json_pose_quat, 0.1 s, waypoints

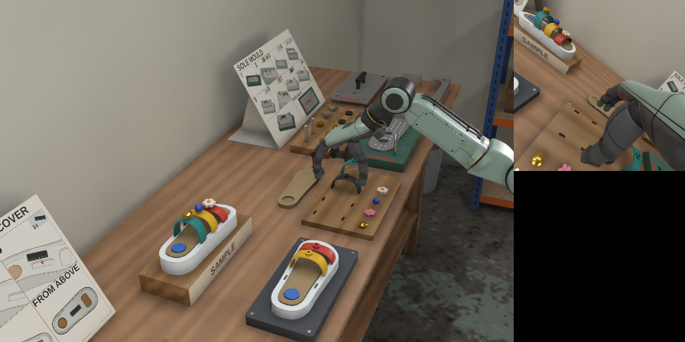R 574 167 115, 0 1 -100, 97 24 0, 95, tips 19 -1 148, 31 113 150, 8 113 150, -14 49 80. Base. Camera -124 1301 879, 57 -66 -49, -77 -64 -4
{"arm": {"position": [0.574, 0.167, 0.115], "rotation": [0.003, -0.617, -0.787, -0.005], "gripper": 0.095, "thumb": [0.019, -0.001, 0.148], "index": [0.031, 0.113, 0.150], "middle": [0.008, 0.113, 0.150], "ring": [-0.014, 0.049, 0.080]}, "base": [0.000, 0.000, 0.000]}

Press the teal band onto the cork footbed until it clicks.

{"arm": {"position": [0.583, 0.137, 0.117], "rotation": [0.001, -0.619, -0.785, -0.001], "ring": [-0.014, 0.049, 0.078]}, "base": [-0.001, 0.000, 0.000]}
